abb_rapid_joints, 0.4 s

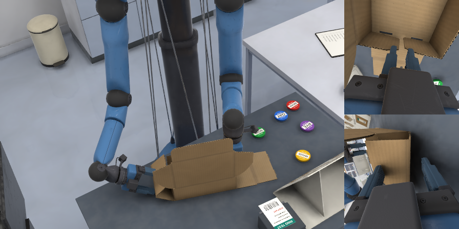R joints 11 16 66 58 -100 -26, 497 -109 59, -8 87 -49, 23 -46 -86, 78. L joints -3 0 111 1 -112 -75, 423 192 82, -1 -2 -100, -98 -19 2, 21. Torso joints 703. Base. Camera 1524 112 1412, -72 -8 -69, -1 99 -11
T_ROB_R: MoveAbsJ [11.2,15.9,66.4,58.0,-100.4,-25.7], vmax, fine, tool0;
T_ROB_R: g_MoveTo 78.1;
T_ROB_L: MoveAbsJ [-3.2,0.1,111.0,1.2,-111.9,-75.4], vmax, fine, tool0;
T_ROB_L: g_MoveTo 21.4;
Set_torso [703.1];
Set_base [0.0,0.0,0.0];

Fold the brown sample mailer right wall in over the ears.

T_ROB_R: MoveAbsJ [11.1,15.8,66.4,57.9,-100.2,-25.7], vmax, fine, tool0;
T_ROB_L: MoveAbsJ [-3.3,0.1,111.0,1.0,-112.0,-75.4], vmax, fine, tool0;
T_ROB_L: g_MoveTo 22.2;
Set_base [-0.2,-0.1,0.0];
